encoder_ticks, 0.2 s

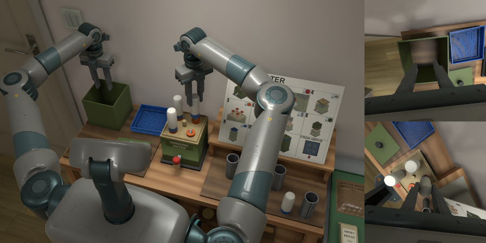R joints 103 7 -87 73 -79 98 -165, 655 38 276, 0 0 -100, 79 -62 0, 35. L joints 99 51 -94 71 -86 94 -157, 696 468 198, 0 0 -100, 6 -100 0, 46. Torso joints 746. Base. Camera -257 -295 1175, 64 27 -72, 35 -94 -4
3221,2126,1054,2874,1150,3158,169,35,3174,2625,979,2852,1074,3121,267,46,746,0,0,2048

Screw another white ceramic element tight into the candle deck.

3217,2126,1050,2870,1149,3160,165,0,3174,2625,979,2852,1074,3121,268,46,746,0,0,2048
